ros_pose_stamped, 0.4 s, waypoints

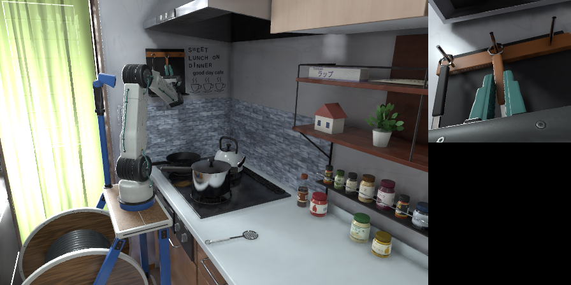R 570 439 634, 0 54 84, 100 0 0, 13. Camera -9 -1406 696, 42 86 -28, 90 -44 0
pose: {position: {x: 0.5703, y: 0.4394, z: 0.6339}, orientation: {x: -0.198, y: -0.200, z: -0.678, w: 0.679}}
gripper: {position: 0.0128}

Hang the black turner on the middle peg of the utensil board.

pose: {position: {x: 0.5703, y: 0.4392, z: 0.6337}, orientation: {x: -0.198, y: -0.200, z: -0.678, w: 0.679}}
gripper: {position: 0.0418}
